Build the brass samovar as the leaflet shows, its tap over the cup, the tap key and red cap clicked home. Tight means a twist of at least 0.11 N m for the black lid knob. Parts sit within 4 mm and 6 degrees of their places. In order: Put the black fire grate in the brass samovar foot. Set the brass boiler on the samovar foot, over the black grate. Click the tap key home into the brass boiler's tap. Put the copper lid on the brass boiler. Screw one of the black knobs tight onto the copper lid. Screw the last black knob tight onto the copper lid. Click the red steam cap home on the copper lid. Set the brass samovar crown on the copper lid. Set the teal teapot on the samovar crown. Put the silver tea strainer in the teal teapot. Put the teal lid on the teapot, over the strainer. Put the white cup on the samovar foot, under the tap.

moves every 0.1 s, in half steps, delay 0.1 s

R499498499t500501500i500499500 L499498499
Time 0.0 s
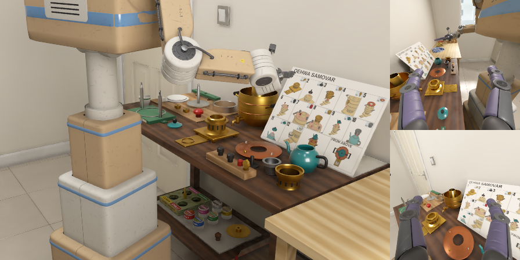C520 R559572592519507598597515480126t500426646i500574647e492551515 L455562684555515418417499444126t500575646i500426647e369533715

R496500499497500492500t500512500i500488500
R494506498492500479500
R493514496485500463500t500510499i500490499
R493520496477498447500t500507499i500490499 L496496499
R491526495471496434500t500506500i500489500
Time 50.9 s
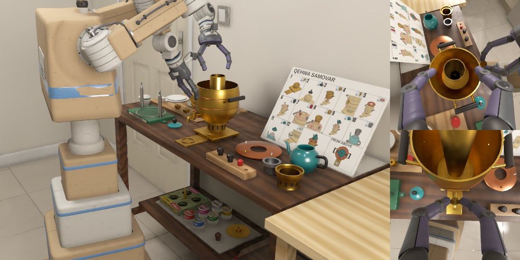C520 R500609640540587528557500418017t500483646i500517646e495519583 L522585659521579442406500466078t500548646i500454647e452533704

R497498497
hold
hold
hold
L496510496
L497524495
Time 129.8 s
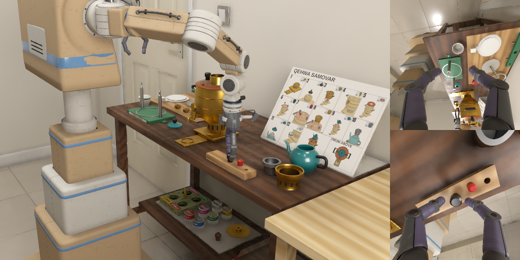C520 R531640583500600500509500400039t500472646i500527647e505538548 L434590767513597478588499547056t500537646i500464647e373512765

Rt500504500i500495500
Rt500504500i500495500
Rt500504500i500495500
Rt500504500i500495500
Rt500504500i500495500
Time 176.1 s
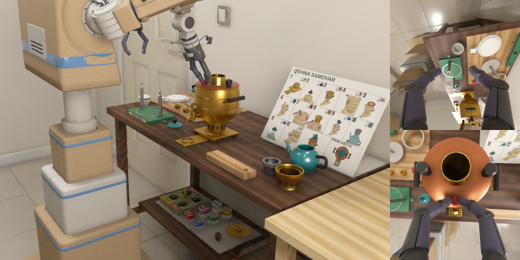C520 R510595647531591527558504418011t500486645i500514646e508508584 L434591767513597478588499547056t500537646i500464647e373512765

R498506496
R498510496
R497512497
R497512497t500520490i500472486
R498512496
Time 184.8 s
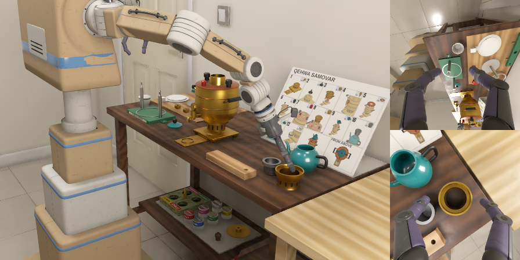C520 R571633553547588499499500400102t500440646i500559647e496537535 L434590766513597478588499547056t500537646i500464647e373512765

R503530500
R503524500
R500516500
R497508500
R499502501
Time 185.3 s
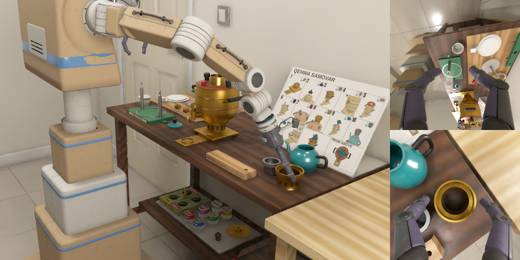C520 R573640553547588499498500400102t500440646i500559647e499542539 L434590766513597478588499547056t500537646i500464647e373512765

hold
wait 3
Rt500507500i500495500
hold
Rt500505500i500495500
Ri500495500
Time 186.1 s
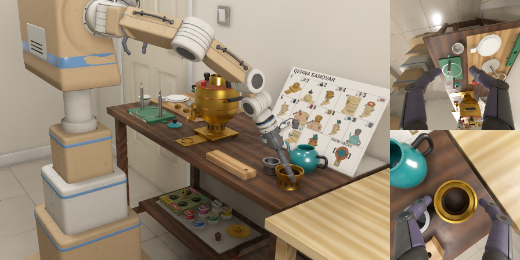C520 R573640553547588499498500400091t500447646i500555647e499542539 L434590767513597478588499547056t500537646i500464647e373512765

Ri500495500
Rt500501500i500495500
Rt500503500i500495500
Rt500503500i500499500
Rt500503500i500501500
Rt500503500
Ri500493500
Rt500512500i500478499
Rt500522498i500465495
Rt500526497i500462493
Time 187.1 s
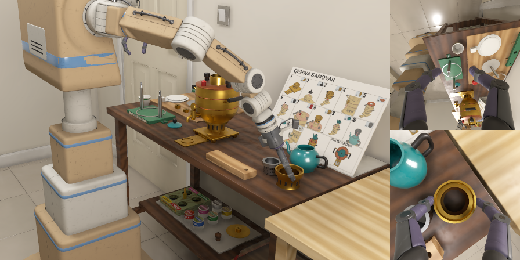C520 R573640553547588499498500400078t500451646i500546647e499542539 L434590766513597478588499547056t500537646i500464647e373512765

Rt500529496i500462492
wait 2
R496478502
R493460505500498500500
R490436515500490500500
R484420524500484500500
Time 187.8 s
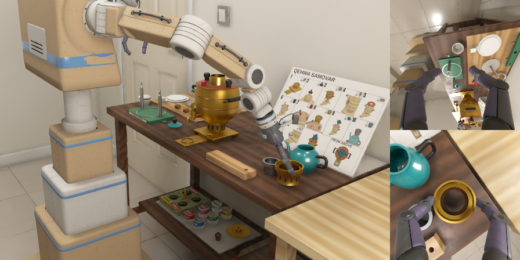C520 R572636554547588500499500400078t500452646i500546647e498541538 L434590766513597478588499547056t500537646i500464647e373512765

R481406534500478500500
R477398541500474500500
R474394547500472500500
R473396548500474500500
R475398550500476500500
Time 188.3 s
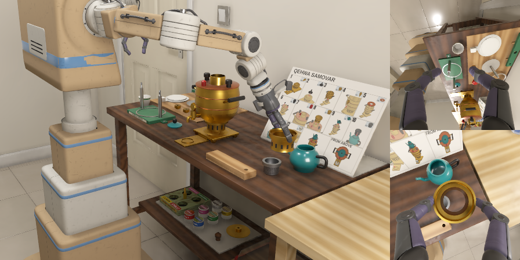C520 R567612564546588509520500402078t500452646i500546647e491536529 L434590766513597478588499547056t500537646i500464647e373512765

R473396551500478500500
R475400552500482503500
R478400558500484503500
R478402566500486500500
R480410573500490500500e532458542
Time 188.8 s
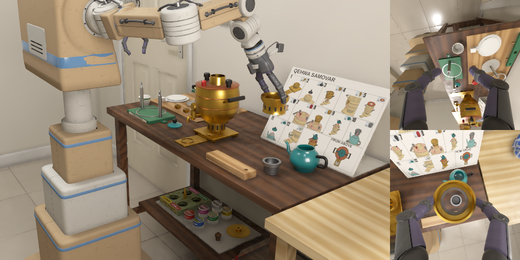C520 R561584579544588518538500407078t500452646i500546647e493530531 L434590766513597478588499547056t500537646i500464647e373512765

R488422583499494501500e537444555
R496436595e539438567
R495462605e535436574
R488486607501502501500e526436574
R463494598503506500500e515438567
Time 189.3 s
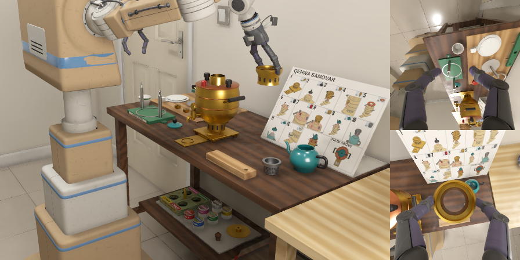C520 R560572601543589518540500408078t500452646i500546647e500518544 L434591767513597478588499547056t500537646i500464647e373512764

R437494589501510499500e509444562
R417496578501514499500e502444564
R411496573501516501500e500444572
R414498573501520501500e495440592
R421496582501522501500e488436613
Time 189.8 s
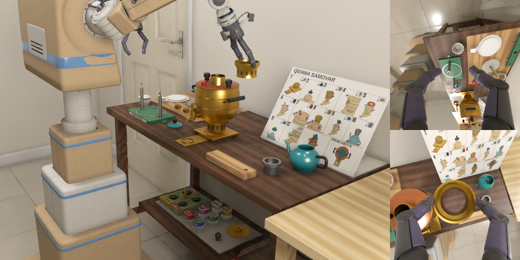C520 R541572625546588513527500404078t500452646i500546647e502499565 L434590767513597478588499547056t500537646i500464647e373512765

R431498589501524501500e479442629
R436498593500526503500e472458636
R443500591500524503500e464470634
R453502586501522501500e460484623
R463508572501520499500
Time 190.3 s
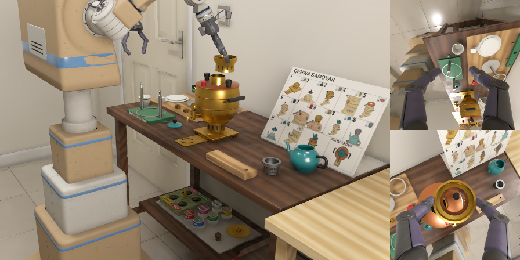C520 R526573649547588502506500400078t500452646i500546647e494488598 L434591767513597478588499547056t500537646i500464647e373512765

R471516554501516499500
R482520529
R491520510501502501500
R499512499
hold
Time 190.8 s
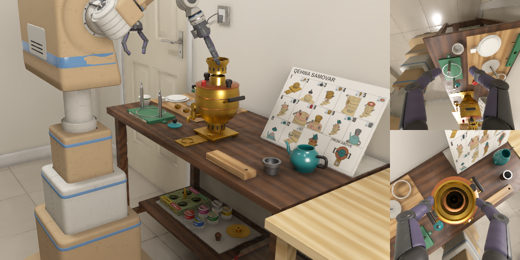C520 R522577657547588499498500400078t500452646i500546647e491491609 L434591767513597478588499547056t500537646i500464647e373512765

hold
hold
hold
hold
hold
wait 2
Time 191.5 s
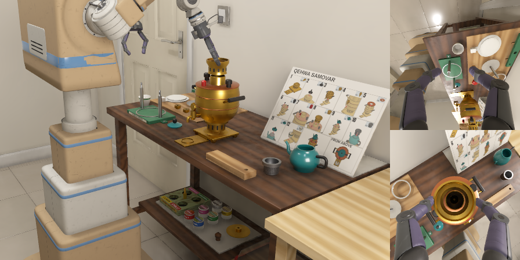C520 R522578657547588499498500400078t500452646i500546647e492491609 L434591767513597478588499547056t500537646i500464647e373512765

R501498493
hold
hold
hold
R498498496
R500500494
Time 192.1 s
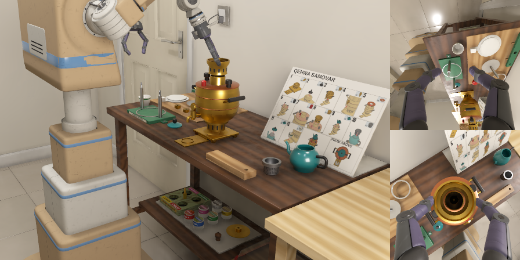C520 R523578656547588499498500400078t500452646i500546647e492491609 L434591767513597478588499547056t500537646i500464647e373512765

R500504494499500499500
R501506496
R500508497
R498508496
R498508496
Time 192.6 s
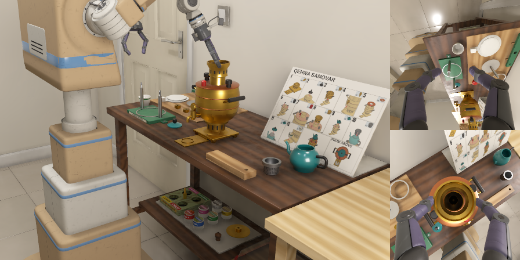C520 R523580656547588499498499400078t500452646i500546647e492492610 L434591767513597478588499547056t500537646i500464647e373512765

R498508496
R498508496
R498508496
R500508497
R500508497
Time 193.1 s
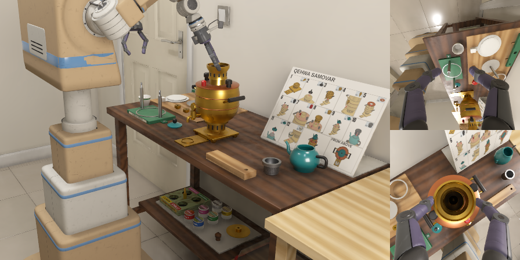C520 R523583656547588499498499400078t500452646i500546647e493494611 L434591767513597478588499547056t500537646i500464647e373512765

R498508496
R498508496
R498508496
R500508497
R500508497
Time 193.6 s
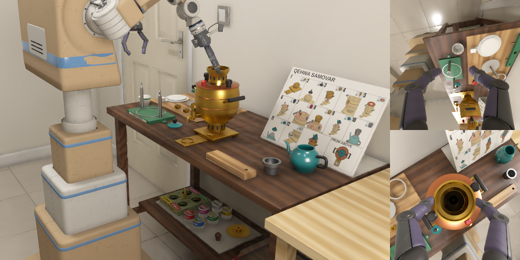C520 R523585656547588499498499400078t500452646i500546647e494495611 L434591767513597478588499547056t500537646i500464647e373512765

R498508496
R498508496
R498508496
R500506497
R500498497
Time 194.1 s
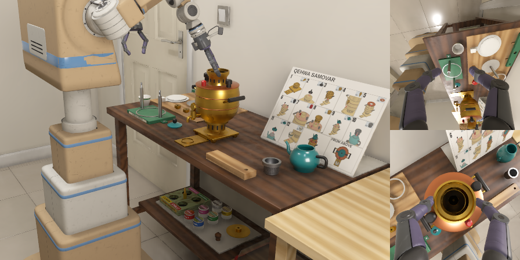C520 R523588656547588499498500400078t500452646i500546647e495497612 L433591767513597478588499547056t500537646i500464647e373512765

hold
hold
R498498496
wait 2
Rt500523498i500467494
Rt500510500i500486499
Rt500499500i500501500
Rt500497500i500503500
Rt500496500i500504500
Rt500487500i500514500
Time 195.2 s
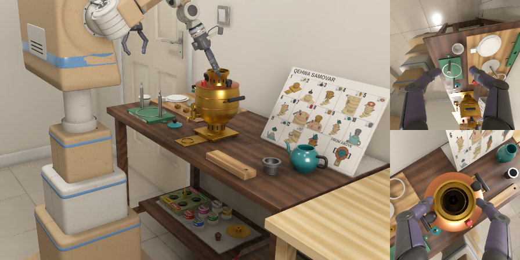C520 R523588656547588499498499400084t500448646i500549647e495497612 L434591767513597478588499547056t500537646i500464647e373512765

Rt500485500i500517500
Ri500512500
hold
hold
Rt500501500
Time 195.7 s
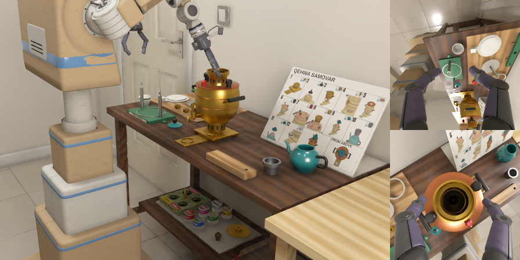C520 R523588656547588499498499400115t500433646i500565647e495497612 L434591767513597478588499547056t500537646i500464647e373512765

Rt500501500
hold
R498496496
R498492496
R498488496
R497482497
R494472498
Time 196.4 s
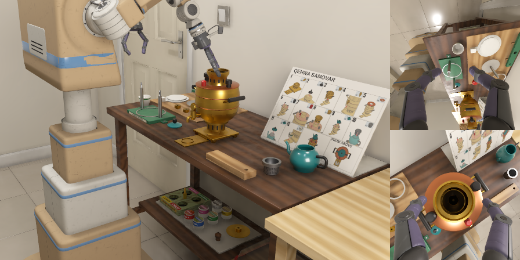C520 R523586656547588499498499400114t500434646i500565647e494496611 L434591767513597478588499547056t500537646i500464647e373512765

R494466498
R508472494
R529486488501500499500
R556510483
R576534474500500497500
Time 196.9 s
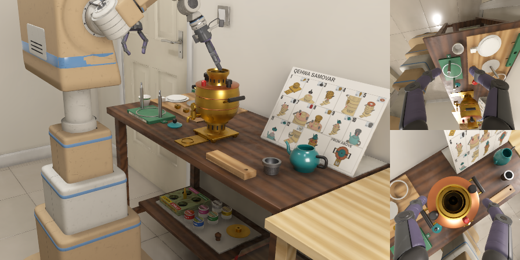C520 R526581655548588499499500400114t500434646i500565647e495495608 L433591767513597478588499547056t500537646i500464647e373512765

R583548464501500496500
R587552454501498493500e546554463
R582548444e550562450
R577548437501498493500e548568443
R574548432e540566437
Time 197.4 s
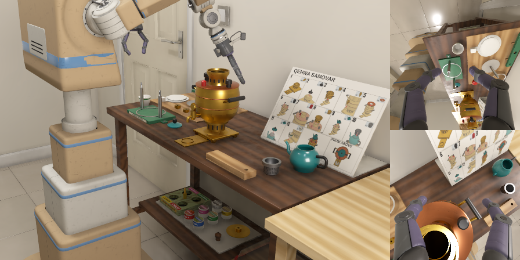C520 R546592646550587499499499400114t500434646i500565647e504505600 L434591767513597478588499547056t500537646i500464647e373512765

R571546429501500493500e533566433
R569546422501500493500e526564429
R565546418501498493500e519560428
R558546417501498493500e510550431
R555544415e505550432
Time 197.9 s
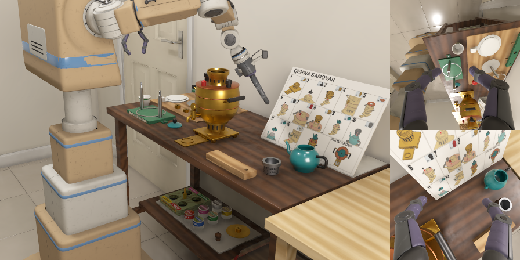C520 R566606625555584500500500400114t500434646i500565647e512523578 L434591767513597478588499547056t500537646i500464647e373512765

R550542414501500493500e501546436
R547544411501500493500
R543544407501498493500e491542435
R540544407e489542440
R537542410501498496500
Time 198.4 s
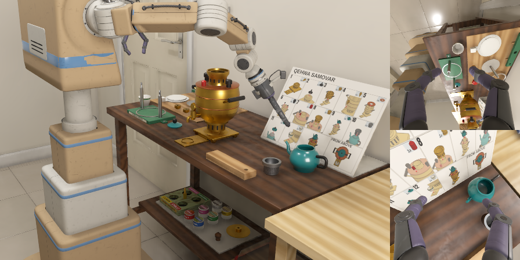C520 R579619602558581500500500400114t500434646i500565647e510534561 L434591767513597478588499547056t500537646i500464647e373512765

R535540419501500493500
R529536432
R524534443e494532489
R516528461501498499500
R509524478
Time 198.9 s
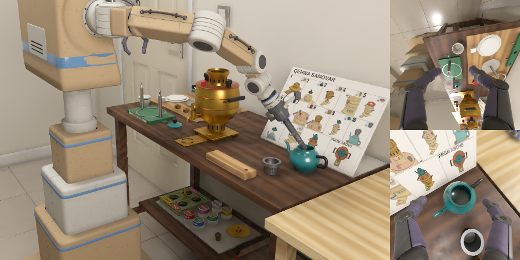C520 R588629583561579500500500400114t500434646i500565647e508541555 L434590767513597478588499547056t500537646i500464647e373512765

R504514493
hold
hold
hold
hold
hold
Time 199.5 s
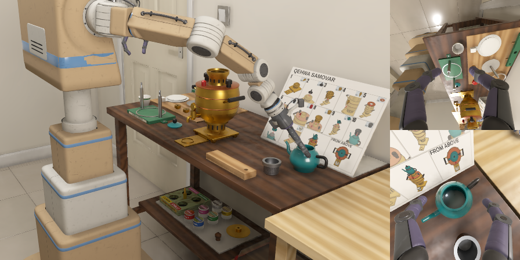C520 R589632581561579501501501400114t500434646i500565647e508543556 L434590767513597478588499547056t500537646i500464647e373512765

hold
R495496503
hold
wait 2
R500508500499500499500
R503520503
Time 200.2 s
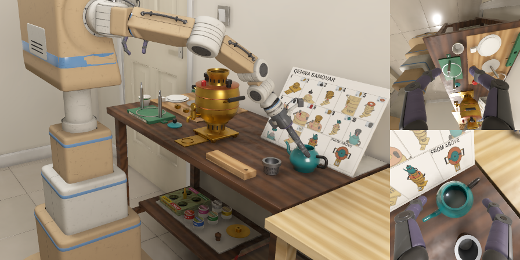C520 R589632582561579501501500400114t500434646i500565647e508543556 L434590767513597478588499547056t500537646i500464647e373512765

R506528502
R506530502
R504528501
R501522501
R501514501
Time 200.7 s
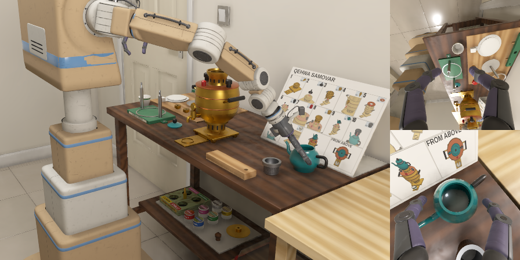C520 R590640582561579501501500400114t500434646i500565647e509548561 L434590767513597478588499547056t500537646i500464647e373512765

R501508499
hold
R497498500
hold
hold
Rt500505500i500496500
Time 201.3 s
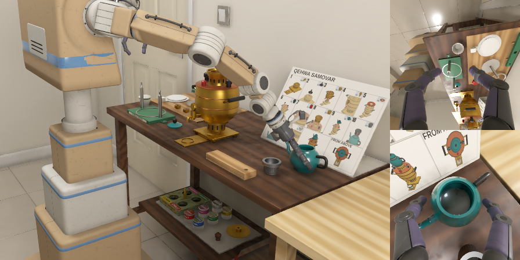C520 R591643582561579501501500400113t500435646i500565647e509551563 L434590767513597478588499547056t500537646i500464647e373512765

hold
Ri500496500
Rt500502500i500496500
Ri500496500
Rt500497500i500496500
Ri500496500
Ri500496500
Ri500496500
